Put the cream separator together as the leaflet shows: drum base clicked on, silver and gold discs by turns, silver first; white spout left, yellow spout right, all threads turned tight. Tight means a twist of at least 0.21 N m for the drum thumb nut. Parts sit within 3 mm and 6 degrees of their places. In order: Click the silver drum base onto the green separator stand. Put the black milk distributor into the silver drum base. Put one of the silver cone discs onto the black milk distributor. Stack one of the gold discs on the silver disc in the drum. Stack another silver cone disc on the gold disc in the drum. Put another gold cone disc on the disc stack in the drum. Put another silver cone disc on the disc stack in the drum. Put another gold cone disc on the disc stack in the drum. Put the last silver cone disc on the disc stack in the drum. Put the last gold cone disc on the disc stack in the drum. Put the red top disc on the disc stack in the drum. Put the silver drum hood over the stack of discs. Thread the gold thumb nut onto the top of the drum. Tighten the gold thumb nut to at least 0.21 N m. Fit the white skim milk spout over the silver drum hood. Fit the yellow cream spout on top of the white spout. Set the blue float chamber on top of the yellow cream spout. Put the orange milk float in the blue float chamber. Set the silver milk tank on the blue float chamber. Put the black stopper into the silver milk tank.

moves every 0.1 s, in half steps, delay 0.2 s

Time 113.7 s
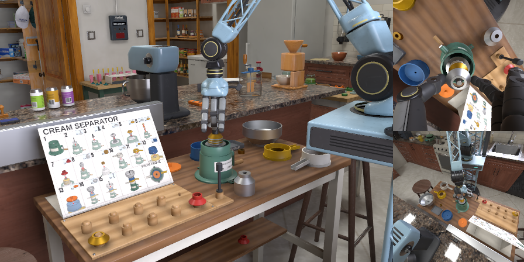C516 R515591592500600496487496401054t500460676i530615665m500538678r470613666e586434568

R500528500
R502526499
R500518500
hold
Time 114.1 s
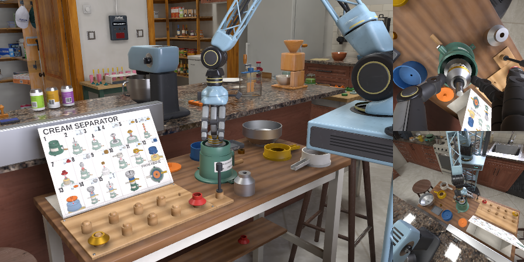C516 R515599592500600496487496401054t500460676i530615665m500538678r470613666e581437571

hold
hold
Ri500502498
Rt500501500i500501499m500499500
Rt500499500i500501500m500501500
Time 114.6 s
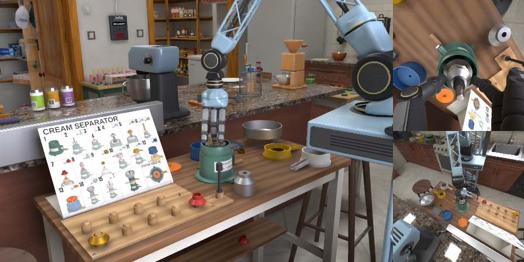C516 R515601592500600496487496401054t500460676i530615665m500538678r470613666e579438572

hold
Rt500498500m500501500
Ri500501500m500501500
Rt500496500i500498502m500503500
Rt500493500i500503498m500507500r500504497
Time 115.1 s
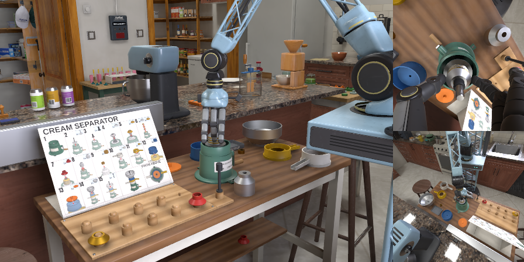C516 R515601592500600496487496401057t500459676i530614665m500539678r470613666e579438572

Rt500492500i500506495m500508500r500507494
Rr500509493
Ri500506495r500507494
Rr500505496
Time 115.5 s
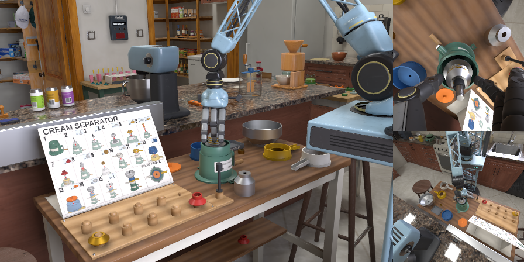C516 R515601592500600496487496401069t500453676i530617663m500545678r470618663e579438572

Ri500505496
Ri500504496
R500496500
R502478499i500503497
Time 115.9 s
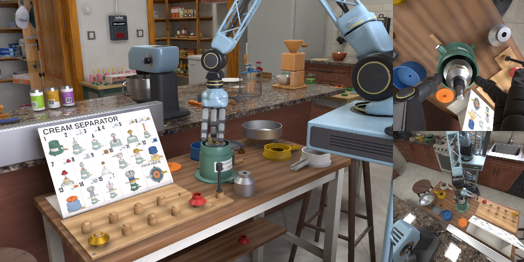C516 R515601592500600496487496401073t500451676i530622660m500547678r470624657e579438572

R499456498i500505496
R491432486i500503497
R479420471i500503497
R466426453
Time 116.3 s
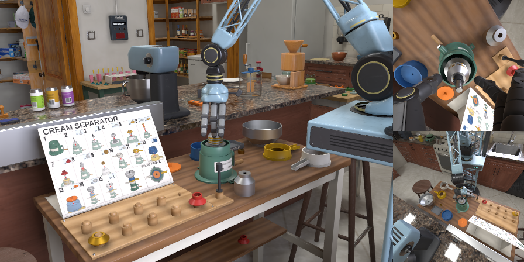C516 R515595591500600496487496401073t500450676i530623658m500547678r470624657e582436570

R453446436
R444482422
R440514417
R438532416
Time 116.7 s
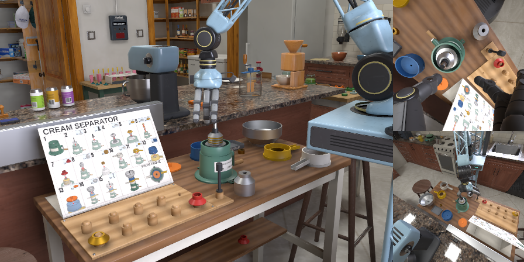C516 R507581580500600496487496401073t500450676i530625657m500547678r470624657e586430561

R438534416
R442532415
R442532417
R440532417
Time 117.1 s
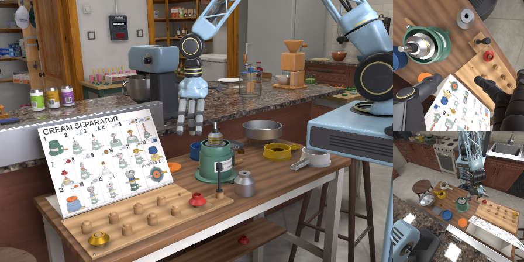C516 R494587562501600496487496401073t500450676i530625657m500547678r470624657e575434557

R440532417
R440532415
R440534415e440532458
R440534415e441534455
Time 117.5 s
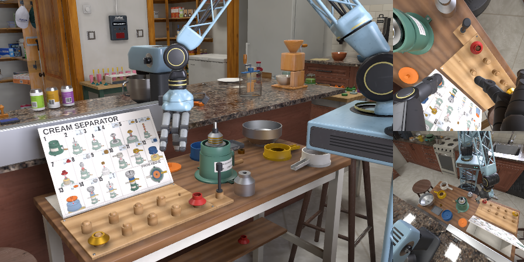C516 R482594545501600496487496401073t500450676i530625657m500547678r470624657e562440551

R440532415
R442532417501500502500
R442532417
R440532415
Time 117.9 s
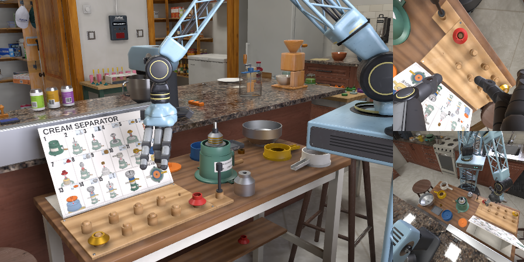C516 R469601527501600496487496401073t500450676i530625657m500547678r470624657e549448543

R440532417
R440532417
R440532417
R442532417
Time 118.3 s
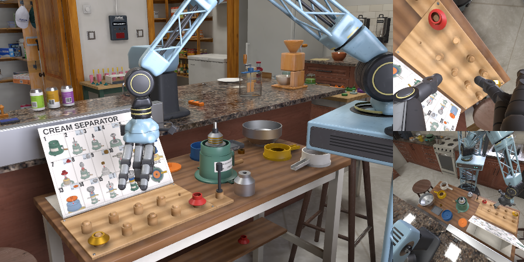C516 R458608511501600497487497401073t500450676i530625657m500547678r470624657e538457533

R442532417
R442532415
R440532415
R442532421
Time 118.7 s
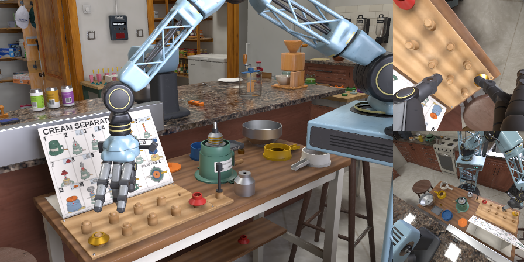C516 R443615492501600497487497401073t500450676i530625657m500547678r470624657e528469523

R446530428
R461526444
R476520462
R488510485
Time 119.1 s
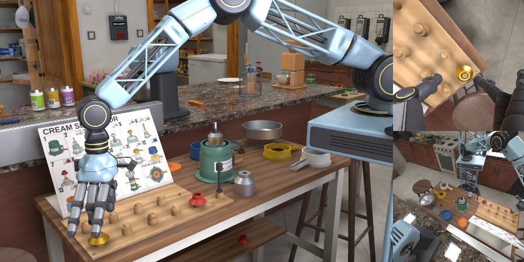C516 R432622475501600497487497401073t500450676i530625657m500547678r470624657e520484512

R496502495
hold
hold
hold
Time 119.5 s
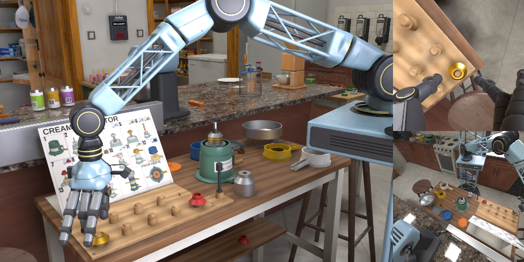C516 R429624472500600497487497401073t500450676i530625657m500547678r470624657e518489509

R501514502
R501530502
R499542503
R498542501
R500536500501500502500
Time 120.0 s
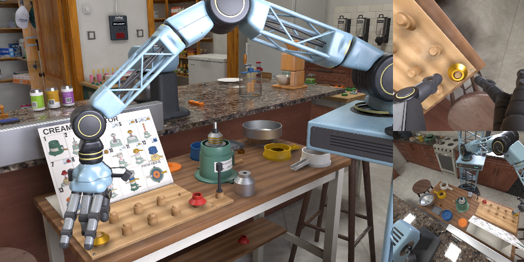C516 R429627472500600497487497401073t500450676i530625657m500547678r470624657e517490509

R500528500
R500514500
hold
hold
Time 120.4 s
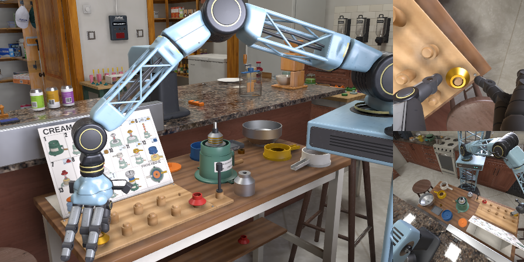C516 R429635472500600497487497401073t500450676i530625657m500547678r470624657e515495508

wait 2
Rt500502500m500498500
Rt500505500m500495500
Rt500509500m500491500
Rt500511500m500490500
Rt500503500i500498502m500496500r500498502
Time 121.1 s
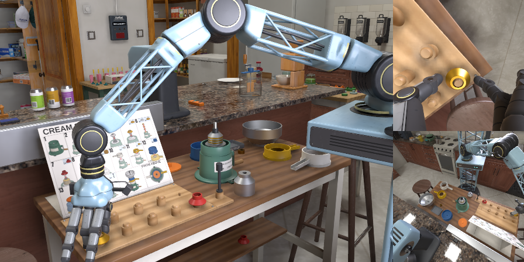C516 R429636472499600497487497401069t500453676i530625657m500545678r470624657e515496508

Ri500500501r500500499
Rt500501500m500498500
Rt500503499i500497502m500496499r500498502
R501496502i500496504r500499501
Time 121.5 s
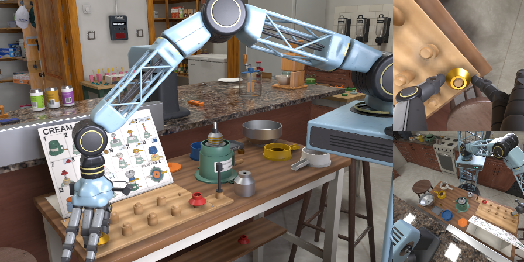C516 R429636472499600497487497401058t500458676i530625657m500539678r470623659e515496508

R501480502i500497503r500499501
R503460501i500499501m500497500
R507442508t500502500r500498501
R516436522
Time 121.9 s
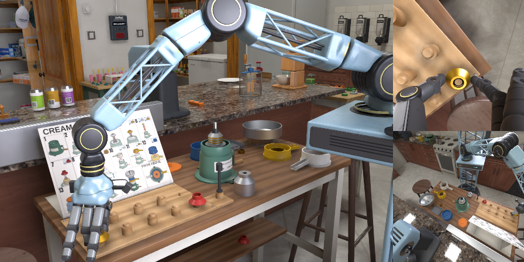C516 R429633472499600497487497401055t500459675i530620661m500538678r470620661e515495508

R535444549
R551456571m500496499r500495503
R560464585e539428548
R562466584
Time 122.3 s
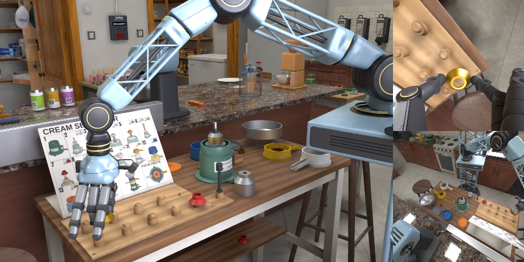C516 R434622479499600497487497401055t500459676i530619662m500538678r470618662e520483512

R562464584
R561464586
R561464586
R562464584
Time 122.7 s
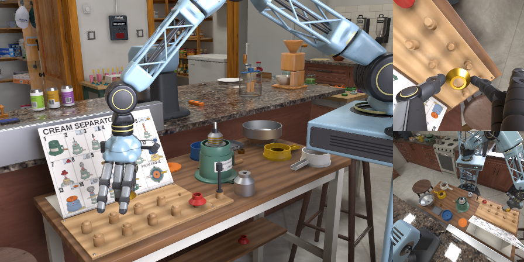C516 R447614497498600497487497401055t500459676i530619662m500537678r470613665e529468523

R560464585
R561464586
R561466586
R560464585
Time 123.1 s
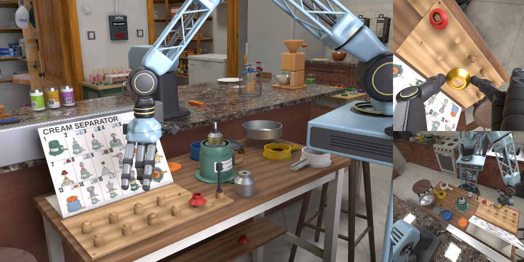C516 R460607515499600497487497401055t500459676i530619662m500537678r470613665e539456534

R560464585
R560464585
R562466584
R561466586
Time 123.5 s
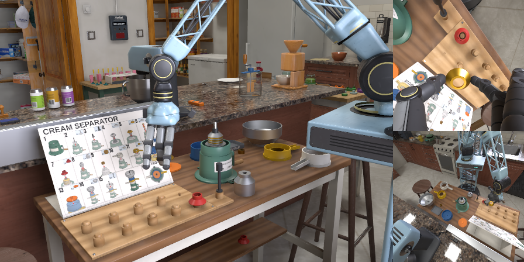C516 R473599533499600497487496401055t500459676i530619662m500537678r470613665e551446544

R561464586e558466524
R560464585e559468521
R562464582
R561466586
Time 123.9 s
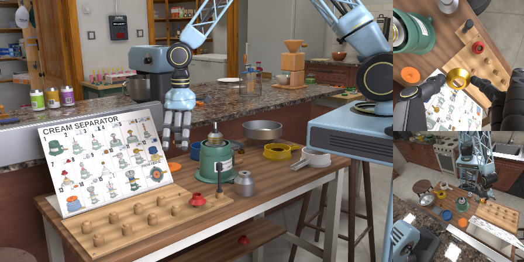C516 R486592551499600496487496401055t500459676i530619662m500537678r470613666e564439551

R561464586
R560466585
R562468584
R561472586502500499500
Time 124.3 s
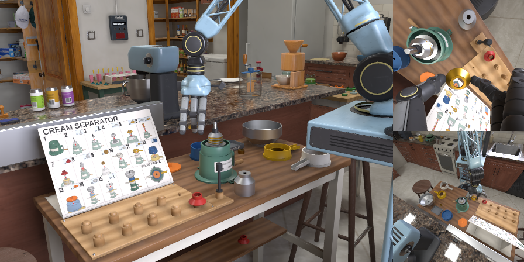C516 R499584569499600496487496401055t500459676i530619662m500537678r470613666e577432556

R560488583
R555506576
R538524552
R518532525
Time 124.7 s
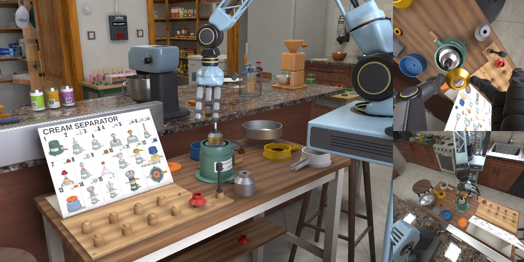C516 R511580586499600497487497401055t500459676i530619662m500537678r470613666e589429560

R505524507
hold
hold
hold
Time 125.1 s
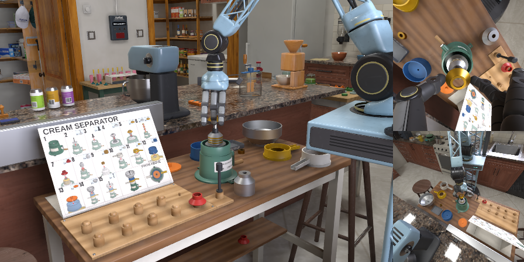C516 R515585591499600497487497401055t500459676i530619662m500537678r470613666e589431565

R500500500
hold
hold
hold
R500516500
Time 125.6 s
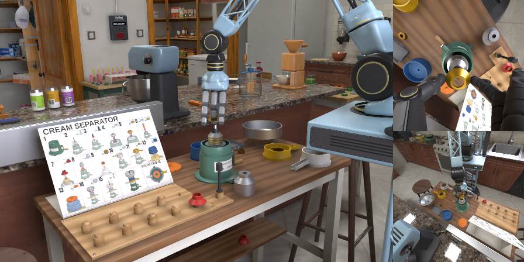C516 R515585592499600497487497401055t500459676i530619662m500537678r470613666e589431564

R500532500
R500546500
R499546498
R501538497
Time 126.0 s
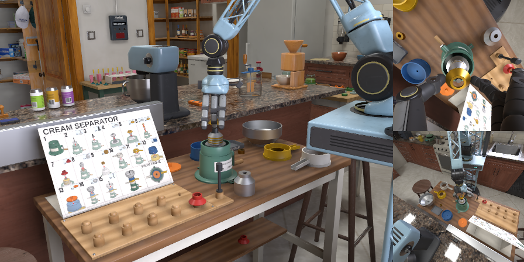C516 R515588592499600497487497401055t500459676i530619662m500537678r470613666e587432566

R500528500500500500500
R500524500
R500522500
R500514500
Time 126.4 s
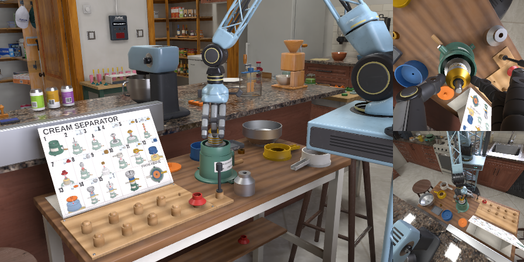C516 R515597591500600497487497401055t500459676i530619662m500537678r470613666e582436569

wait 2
Rm500498500
Rt500501500m500499500
Rt500499500m500501500
hold
Rt500499500m500501500
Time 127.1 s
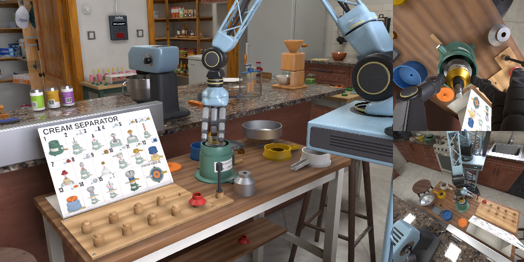C516 R515600591499600497487497401057t500458676i530619662m500538678r470613666e581437571

Rt500498500m500501500
Rt500496500m500503500
Rt500493500i500502498m500507500r500504498
Rt500493500i500504497m500508500r500507495
Ri500505496r500508494
Rr500507494
Ri500503497
Rr500503497
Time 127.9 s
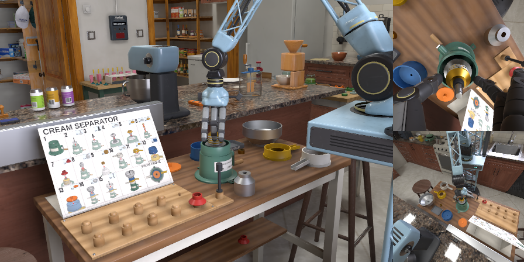C516 R515600591499600497487497401071t500451676i530621660m500546678r470619662e581437571

Ri500503497
R502496499i500504496r500501499
R502478499
R499456498
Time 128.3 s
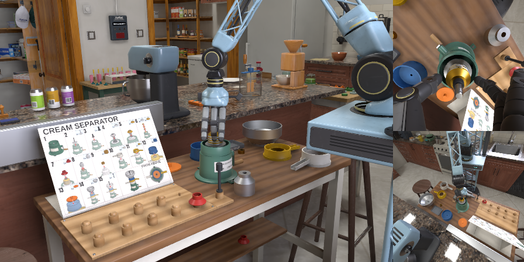C516 R515600591499600497487497401073t500450676i530621660m500547678r470624657e581437571

R495432485i500503497
R491420469
R487424445
R480444428i500503497
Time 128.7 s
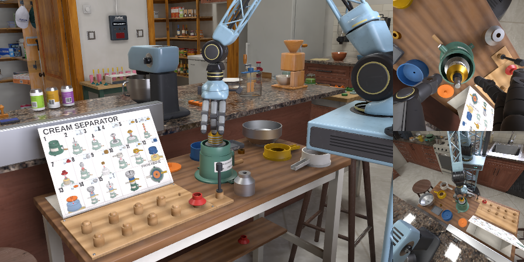C516 R515591590499600497487497401073t500450676i530621660m500547678r470624657e585433567

R476490417
R474534411e460508476
R476560415i500503497e443518484
R476566417
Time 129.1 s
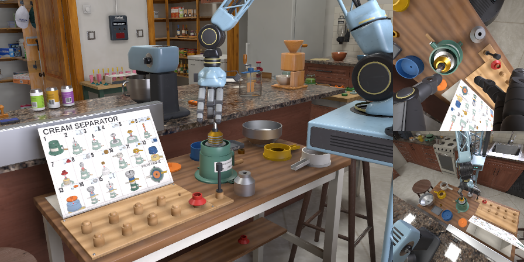C516 R511580576499600497487497401073t500450676i530620661m500547678r470624657e589428557

R477568419i500503497
R477568419i500503497
R479568418i500503497
R479568418
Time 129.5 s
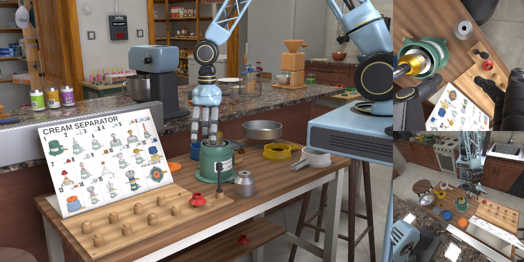C516 R507592561500600497487497401073t500450676i530618663m500547678r470624657e576432554

R479568418
R477568419
R478566421i500506495
R480560428
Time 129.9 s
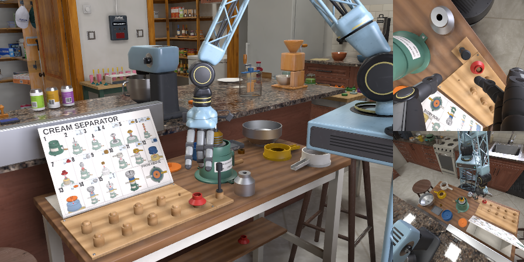C516 R501609541500600497487497401073t500450676i530616665m500547678r470624657e561440548

R485546442
R488532462i500505496
R495516481i500505496
Ri500505496
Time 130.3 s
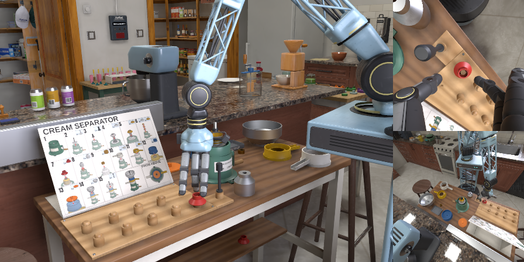C516 R497621526500600497487497401073t500450676i530618663m500547678r470624657e548448539

Ri500504496
hold
hold
R502516499
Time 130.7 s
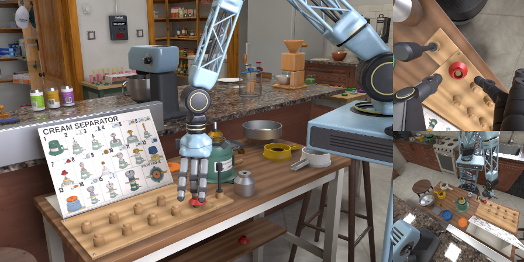C516 R497623524499600497487497401073t500450676i530623659m500547678r470624657e546450537

R501532497
R501544497
R500546500500500500500
R503540501
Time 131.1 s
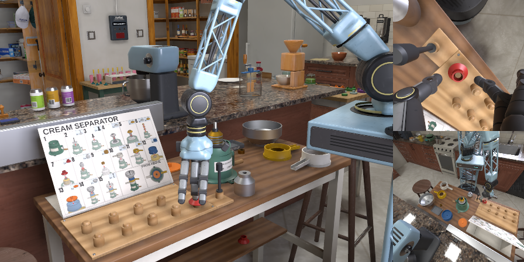C516 R497627524500600497487497401073t500450676i530624657m500547678r470624657e544452537

R500530500
R500514500
hold
hold
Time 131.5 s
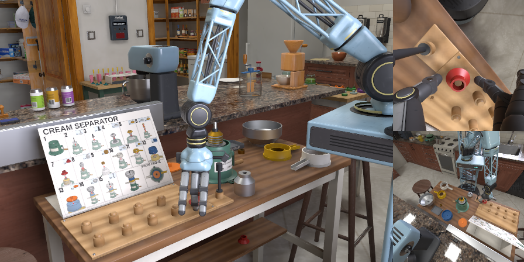C516 R497635524500600497487497401073t500450676i530624657m500547678r470624657e538458536

R500500500
Rt500502500m500498500
Rt500505500m500495500
Rt500509500m500491500
Rt500511500m500490500
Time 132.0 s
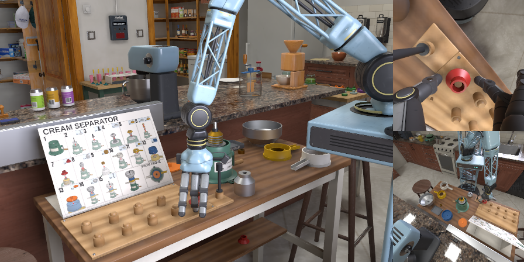C516 R497636524500600497487497401073t500450676i530624657m500547678r470624657e538458536

Rt500503500i500498502m500496500r500498502
Ri500501500r500501500
Rt500501500i500500501m500498500r500500501
Rt500503500i500496503m500496500r500496503
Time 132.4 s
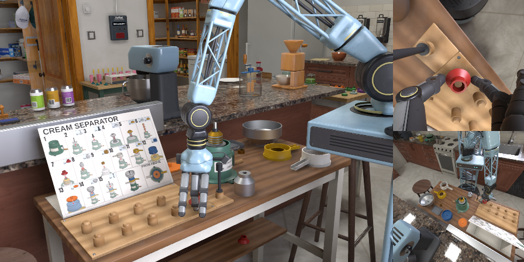C516 R497636524500600497487497401056t500459676i530624657m500538678r470624657e538458536

R500496500
R500480500i500494505r500496503
R501462502t500503499i500494505m500496499r500501500
R504444511i500494505
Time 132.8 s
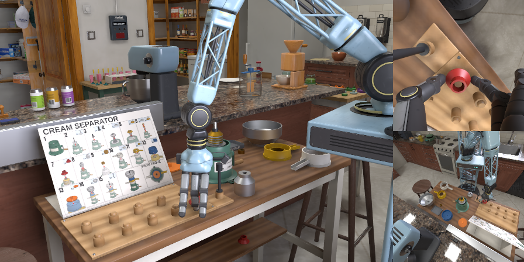C516 R497636524500600497487497401055t500459676i530621660m500538678r470618663e538458536

R508432523500502500500e550452514
R512422540500504500500t500503500i500497502r500499500e563446526
R517416558499504498500r500496503e571446538
R520418572499506498500
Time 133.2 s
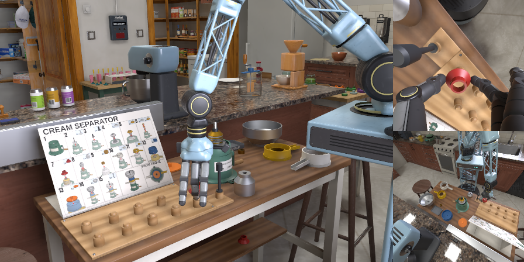C516 R497625526499600497486497401055t500459676i530615665m500537678r470618663e545450538

R521420575499506498500
R522426579499506498500
R522430585500506500500
R524436589500506500500
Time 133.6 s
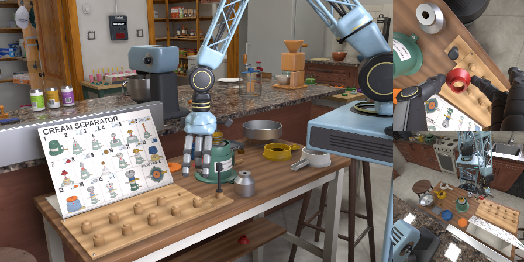C516 R501610537499600497483497401055t500459676i530613666m500537678r470615665e561439545

R525436587499506498500
R523436587499508498500
R524438589500508500500
R527444592502506499500
